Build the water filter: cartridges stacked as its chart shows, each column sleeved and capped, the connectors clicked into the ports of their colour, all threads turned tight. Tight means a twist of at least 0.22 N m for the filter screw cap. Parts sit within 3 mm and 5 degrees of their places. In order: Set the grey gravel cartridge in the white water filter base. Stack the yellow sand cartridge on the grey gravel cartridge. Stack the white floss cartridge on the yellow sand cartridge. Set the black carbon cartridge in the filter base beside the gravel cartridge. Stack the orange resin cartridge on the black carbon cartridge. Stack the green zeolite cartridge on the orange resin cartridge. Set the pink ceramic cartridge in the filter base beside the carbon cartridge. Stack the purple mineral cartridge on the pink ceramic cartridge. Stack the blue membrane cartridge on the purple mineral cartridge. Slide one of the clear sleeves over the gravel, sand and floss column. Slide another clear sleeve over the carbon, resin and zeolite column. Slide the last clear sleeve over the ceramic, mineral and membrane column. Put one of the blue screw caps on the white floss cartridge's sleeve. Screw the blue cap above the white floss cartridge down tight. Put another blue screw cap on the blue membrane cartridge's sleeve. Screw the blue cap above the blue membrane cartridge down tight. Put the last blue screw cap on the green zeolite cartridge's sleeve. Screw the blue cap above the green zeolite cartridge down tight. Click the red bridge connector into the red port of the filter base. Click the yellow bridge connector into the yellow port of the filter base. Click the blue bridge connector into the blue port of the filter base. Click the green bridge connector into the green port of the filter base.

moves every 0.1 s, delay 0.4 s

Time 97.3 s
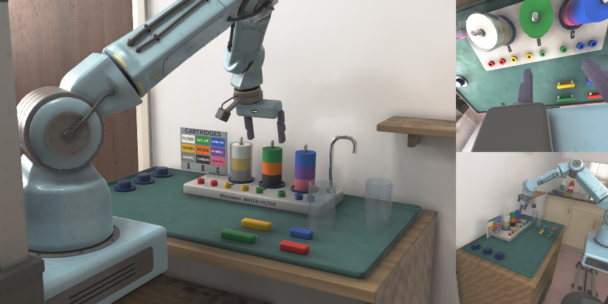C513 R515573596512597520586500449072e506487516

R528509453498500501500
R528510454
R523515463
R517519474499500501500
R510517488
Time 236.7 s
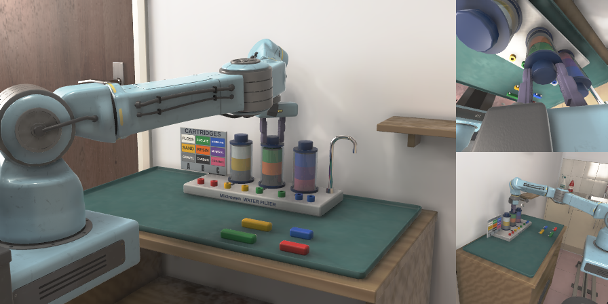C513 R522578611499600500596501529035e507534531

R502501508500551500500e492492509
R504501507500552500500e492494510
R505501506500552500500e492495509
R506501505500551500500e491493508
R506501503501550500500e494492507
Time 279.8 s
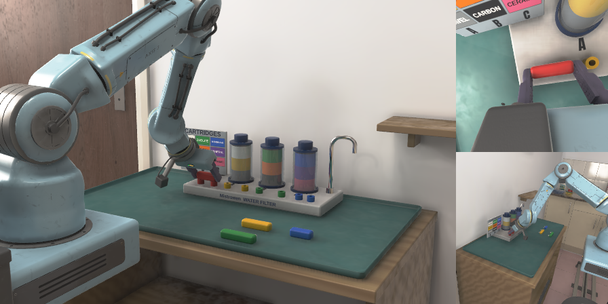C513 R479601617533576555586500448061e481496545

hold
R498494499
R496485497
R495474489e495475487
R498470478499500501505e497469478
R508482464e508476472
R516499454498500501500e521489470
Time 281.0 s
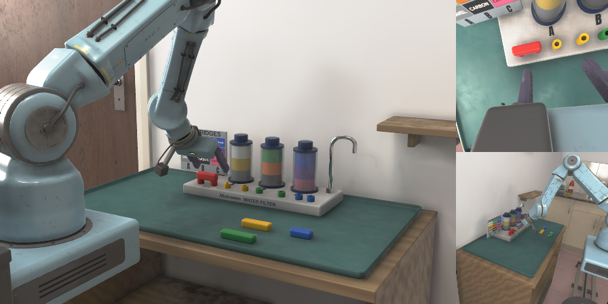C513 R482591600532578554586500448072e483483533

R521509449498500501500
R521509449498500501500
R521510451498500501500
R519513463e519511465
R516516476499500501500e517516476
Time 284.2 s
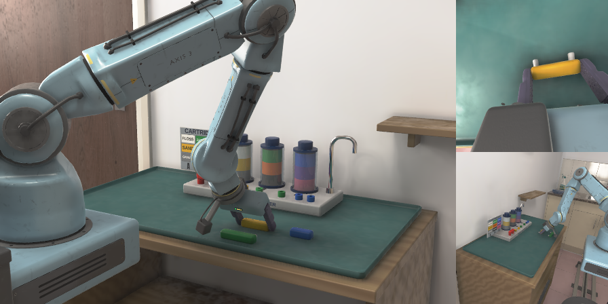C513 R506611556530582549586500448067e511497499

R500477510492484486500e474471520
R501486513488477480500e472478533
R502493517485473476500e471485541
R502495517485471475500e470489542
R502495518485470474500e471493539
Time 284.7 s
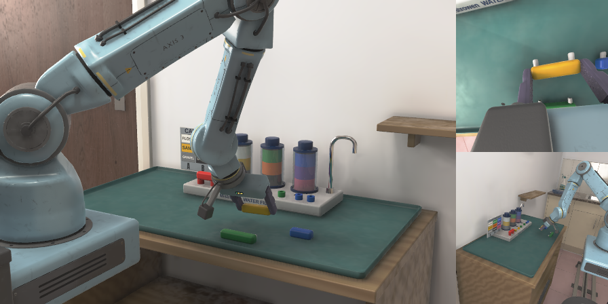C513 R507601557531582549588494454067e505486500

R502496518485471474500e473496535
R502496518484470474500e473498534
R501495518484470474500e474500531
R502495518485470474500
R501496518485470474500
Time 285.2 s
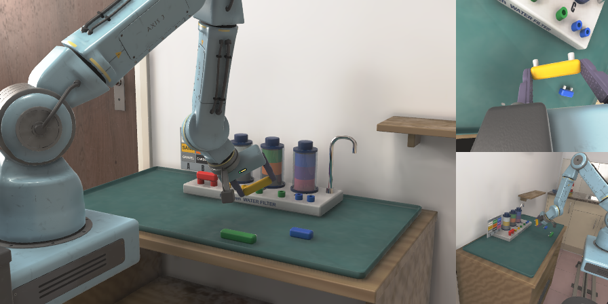C513 R507597566541578546586450507067e489478519

R501496518485471474500
R501495519485471474500
R501495519485471475500e482505518
R500496518485470475500
R500496519485470474500
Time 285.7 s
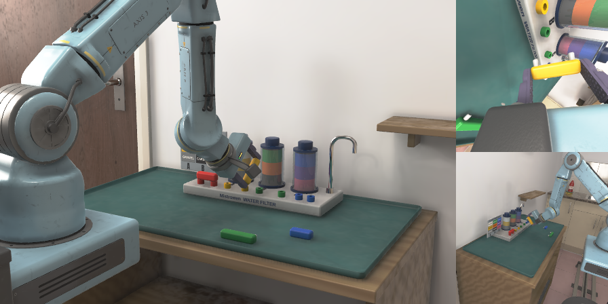C513 R508594575550570551535430562067e476478535

R500496519485470474500
R500496518485471475500
R500496518485471475500
R500498518487474478500e488507511
R502501516489479482500e493508509
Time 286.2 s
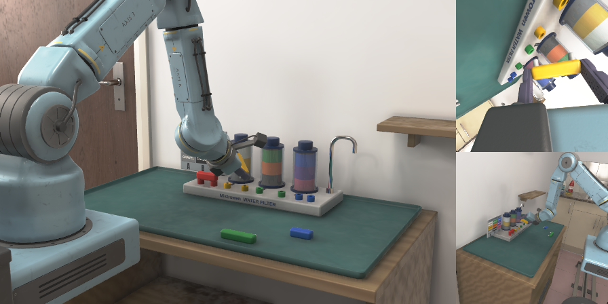C513 R509592586550561561462452579067e465481546

R505508513494488490500
R505514512498495496500
R504512507
R501507502
R500504500
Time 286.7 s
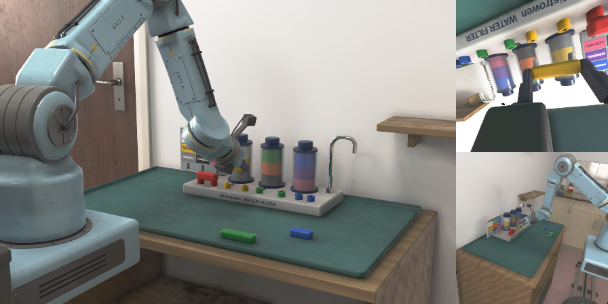C513 R509591595543558570416496554067e457485553

R500503500
hold
hold
hold
R500503500499500500500
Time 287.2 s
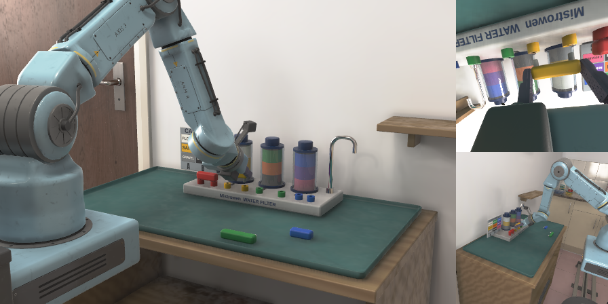C513 R511596598542557571414500551067e458491556

R501505500498501500500
R501507501
R500506501
R500508500
R500509499
R500510499
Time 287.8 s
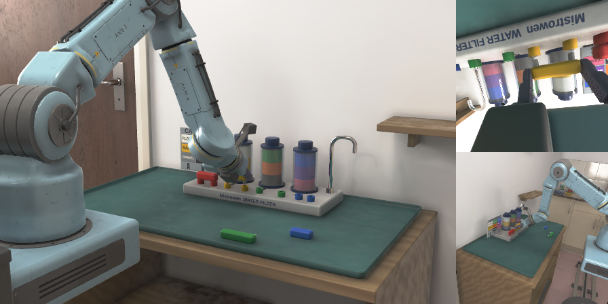C513 R511597598542558569414501551067e458492557

R500510499
R500510500
R500510500497500499500
hold
hold
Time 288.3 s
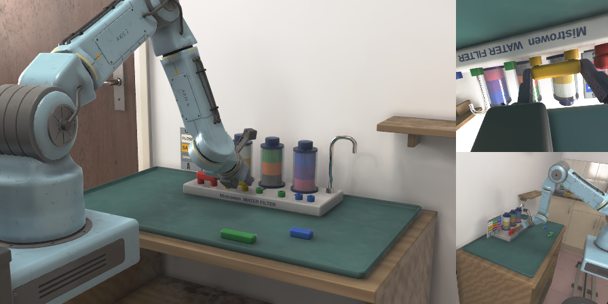C513 R511600599542557570414500551067e459495558

R500504499
R500499499
R500498499
hold
hold
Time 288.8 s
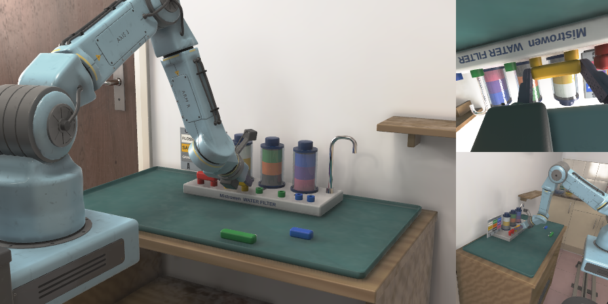C513 R511600599542557570414500551067e460495558

R500499499498500499510
R500500500
hold
hold
hold
hold
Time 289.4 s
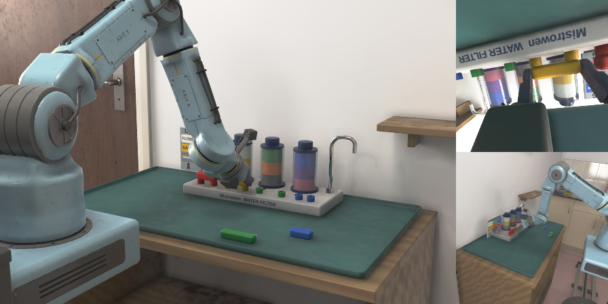C513 R511600599542558570414500551067e459495558

R499494497
R498486493
R498477485
R499474475
R507485465e515481480
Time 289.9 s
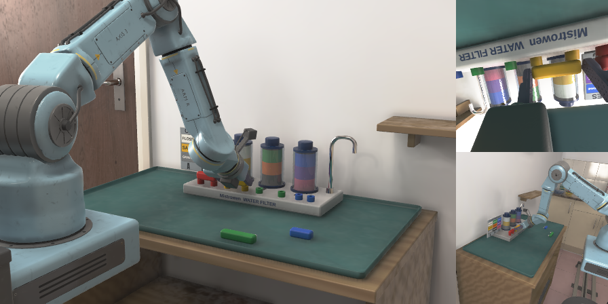C513 R511600599542559569414502551072e458495558

R516500457499500501488
R521509453
R520510452499500501500
R520510453499500501500
R521510454499500501500
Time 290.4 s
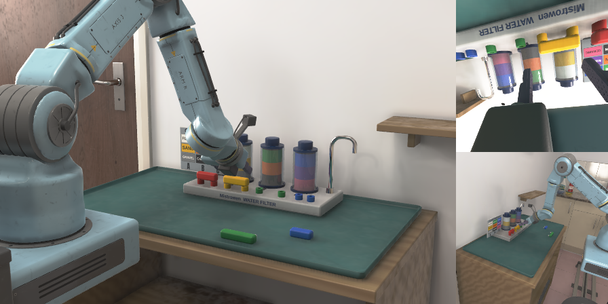C513 R511590588542559569414502551072e460484551

R521509453499500501500
R521509453498500501500
R521509452
R520509453499500501500
R520509455499500501500
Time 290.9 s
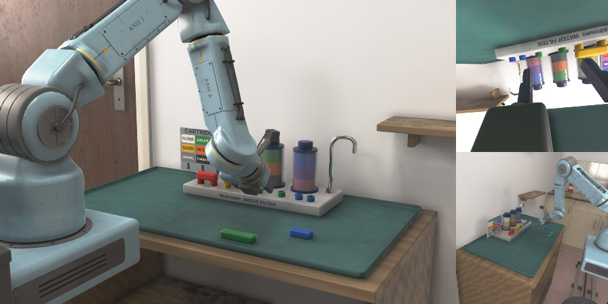C513 R522595563541561568414501551067e477487542

R520510458499500501500
R518513470499500501500
R515513486
R510511498
R506507503
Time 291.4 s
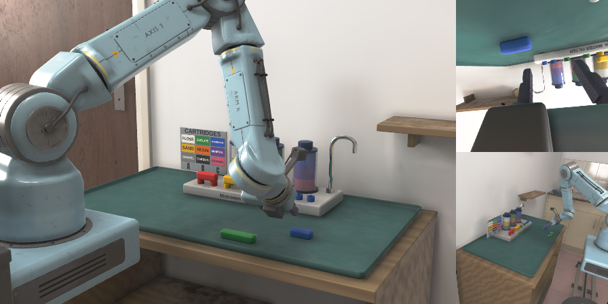C513 R533600538540563566414501551060e493493530

R502504503
R501502502
hold
R500500501
hold
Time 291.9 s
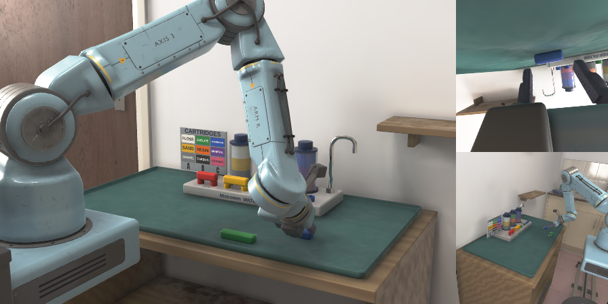C513 R540606530539564566414500551060e501499525

hold
R503503504
R506506507500501501500
R506508510
R506509510
R502507508
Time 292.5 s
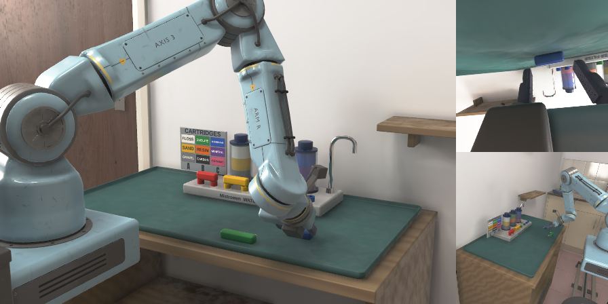C513 R540606530539564566414500551060e501500526

R499503505
R498501502
R499501501
hold
R499500500500500500463
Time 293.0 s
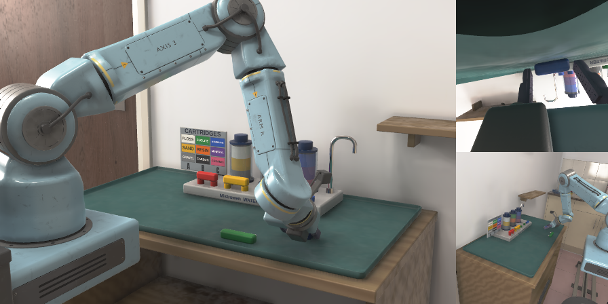C513 R543610535539564566414499552060e501503528

hold
R500500501
hold
hold
hold
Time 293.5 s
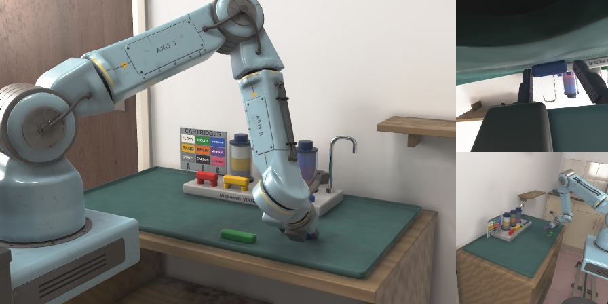C513 R542611536539564566415500552058e500503529

hold
hold
R500492500
R500483500500501500500
R499473502501504503500
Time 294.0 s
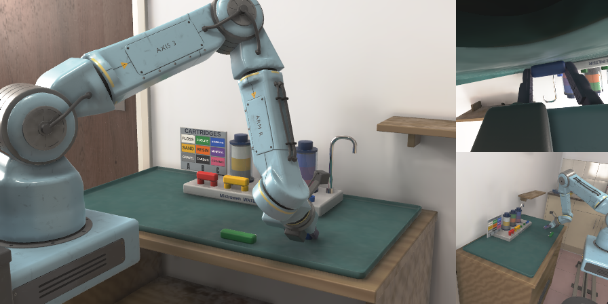C513 R542611536539564566415500552047e500503529

R499471505504508507500
R499476511508516513500e489472489
R499487515512523519500
R498493518515527524500
R498495519516529525500
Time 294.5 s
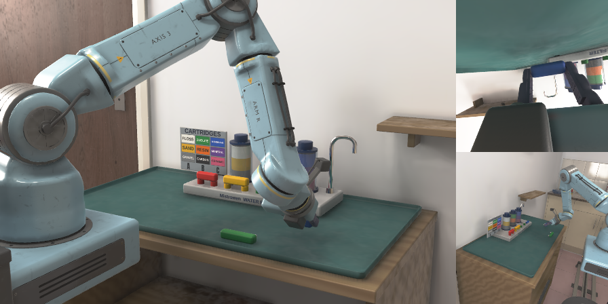C513 R542602537540565565417496556047e497497528

R498496519515530525500
R498496520515530526500
R498496520516530526500
R498496519516530525500
R497496519515530525500
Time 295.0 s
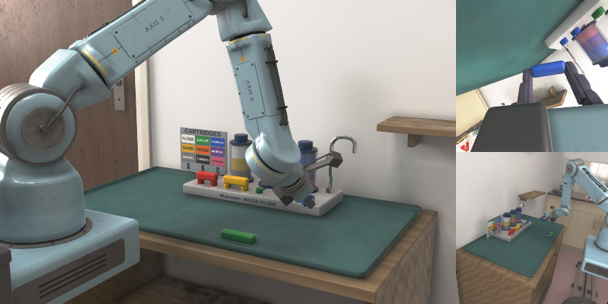C513 R541596545544566561459454579047e493486523

R497496519515529525500
R497496520516529525500
R497497519516530525500
R497497519515530525500
R497496520515529525500
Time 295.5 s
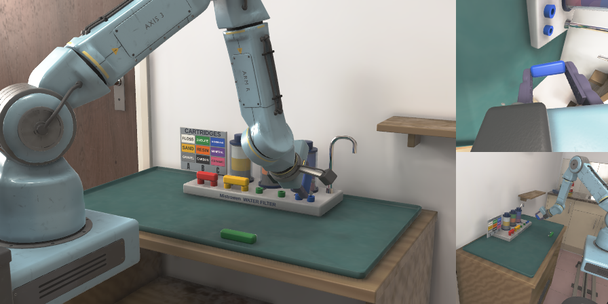C513 R540594556544571555532430564047e493481518

R497496520515529525500
R497496520516530525500
R497496520516529525500
R497497519515528524500
R498499519513525522500
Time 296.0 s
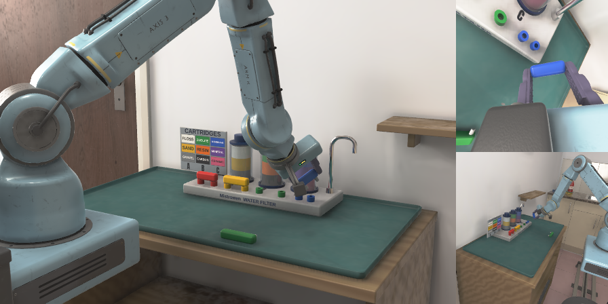C513 R538593567540575553585448510047e495480512

R500501518511520518500
R503508515507513511500
R505514511
R504512507
R501507502
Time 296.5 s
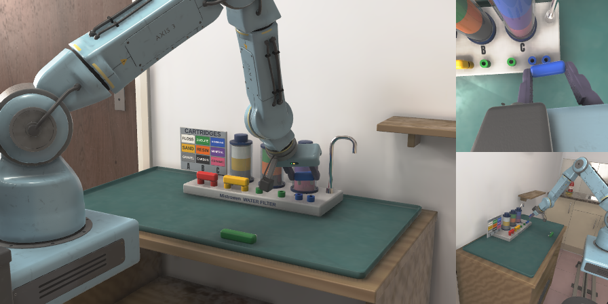C513 R537591577534577554589493455047e499483509

R500503500500500500500
R500502500
R500501500
hold
hold
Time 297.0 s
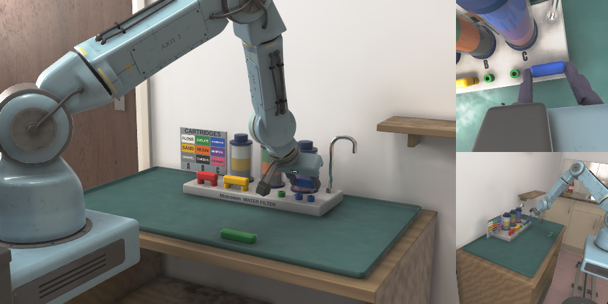C513 R538596581533577555586500448047e502489511

R499503501
R499505502
R500506502501500500500
R500507500
R500508500
R500510500e505509500
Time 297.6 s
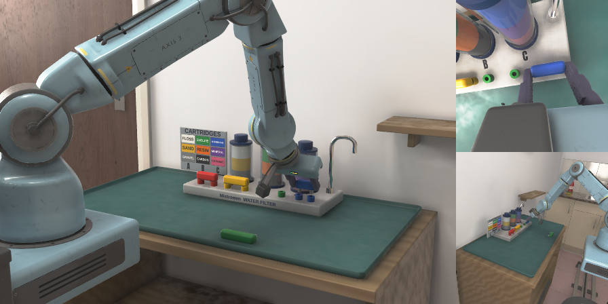C513 R538597582533577555586500448047e503490511

R500510500e505509500
R500510500e505508500
R500511500
R500510500
hold
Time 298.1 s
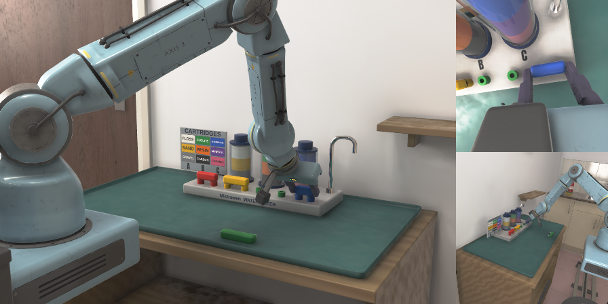C513 R538601582534576556585500448047e505494512

hold
R500504500
R500499500
R499498500
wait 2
R500500500500500501510
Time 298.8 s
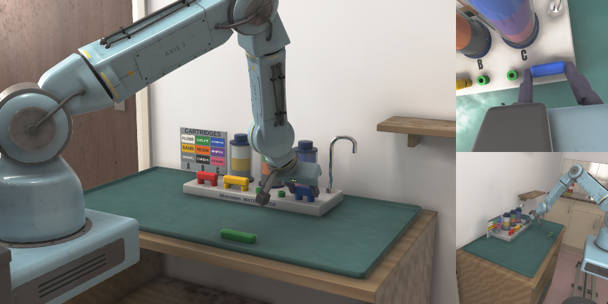C513 R538601582533576556586500448047e505494511

hold
R500501500
hold
hold
hold
hold
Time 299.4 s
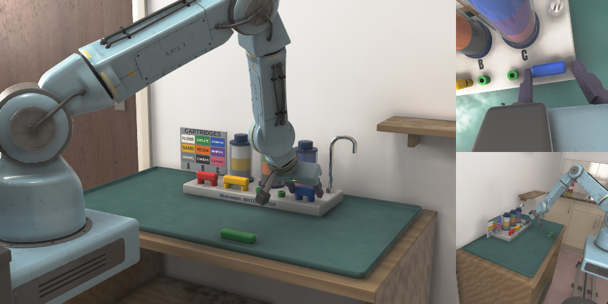C513 R538601582533576556586501448057e505494511

hold
R498494499
R495486498
R492475493499501502500
R491472486498504505500
R489483477496511515500
R487500470493519526477
R485509467492523533500
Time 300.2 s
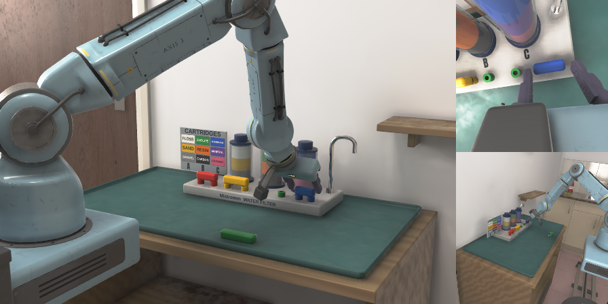C513 R536597581533577555585501448057e504491511

R484511466491524534500
R484511466491524535500
R483511467491524535500
R483511467491524535500
R483510467490525536500
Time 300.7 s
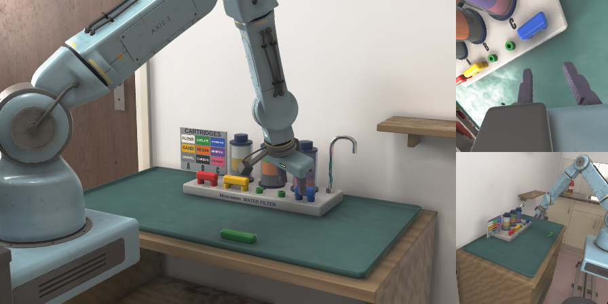C513 R530593567512591540561525425040e497480508

R484509467490525535500
R484509467491525535500
R485509468491524534500
R485509471492522533500
R484510481494517525500
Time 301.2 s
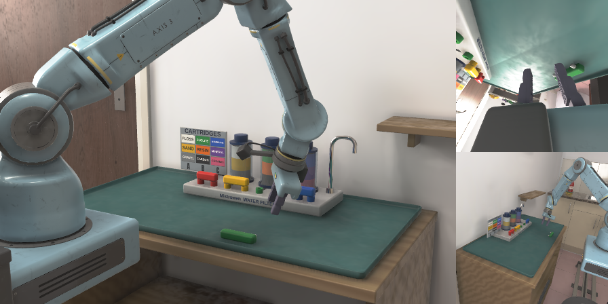C513 R521598549468590529500530405034e499483509

R484512489496512517500
R487510498498506509500
R492508502
R496505502
R497503501
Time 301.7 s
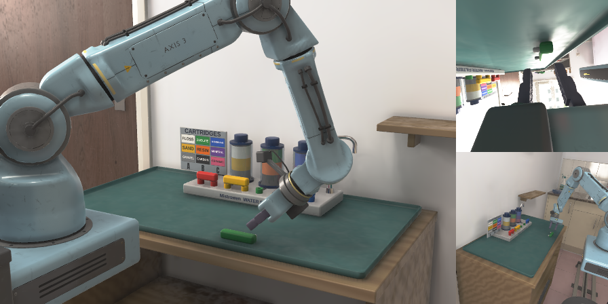C513 R512603535436567537453503412034e509495502

hold
hold
hold
hold
hold
